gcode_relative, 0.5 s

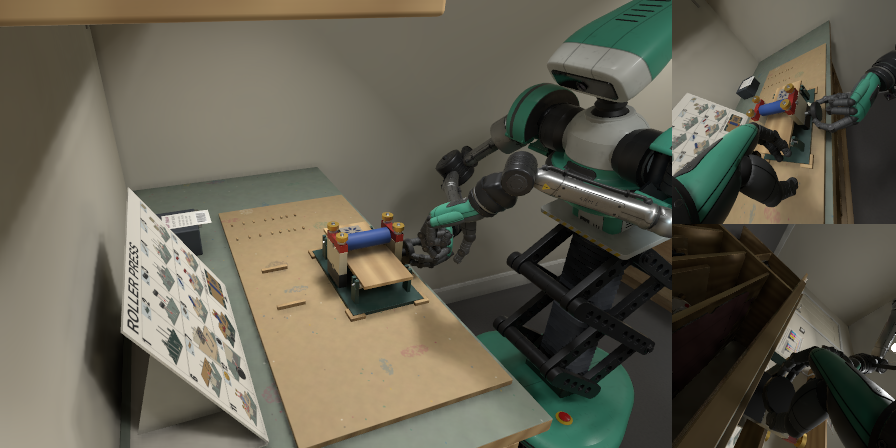R 568 -20 852, 100 -1 2, 1 100 1, 50, tips 15 11 124, 24 75 125, 6 77 125, -10 43 56, -22 42 51. L 583 135 944, 0 0 -100, -57 82 0, 30, tips 15 -24 124, 24 -69 125, 6 -70 125, -10 -41 66, -21 -39 59. Base. Camera 1056 766 1415, -32 -82 -47, -93 36 1

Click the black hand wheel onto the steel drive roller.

T1 G91 G1 X1.0 Y-0.6 Z0.0 A0.0 B0.0 C0.0 S59.0
T1 M100 (thumb) -1.6 -24.6 2.8
T1 M100 (index) 1.1 14.5 1.4
T1 M100 (middle) -0.1 14.1 2.0
T2 G91 G1 X0.0 Y0.0 Z0.0 A0.0 B0.0 C0.0 S29.7
M100 (base) 0.3 0.1 0.0
